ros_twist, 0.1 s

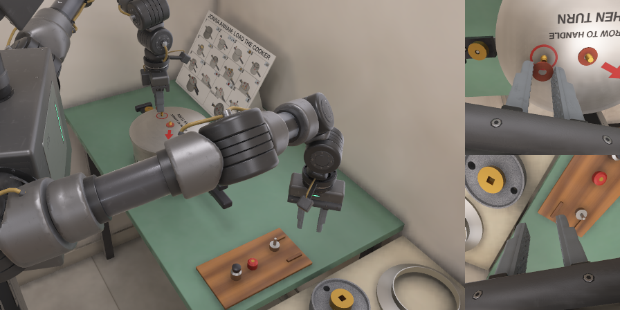R 640 -100 198, 0 0 -100, -91 41 0, 32. L 357 420 205, 0 0 -100, 8 -100 0, 22. Base. Camera 291 -803 988, 18 76 -62, 98 -20 3

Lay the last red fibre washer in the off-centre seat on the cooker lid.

right_twist: {linear: {x: 0.000, y: 0.000, z: 0.000}, angular: {x: 0.00, y: 0.00, z: 0.00}}
right_gripper: {position: 0.032}
left_twist: {linear: {x: 0.003, y: -0.002, z: -0.045}, angular: {x: 0.00, y: 0.00, z: 0.00}}
left_gripper: {position: 0.017}
cmd_vel: {linear: {x: 0.000, y: 0.000}, angular: {z: 0.00}}
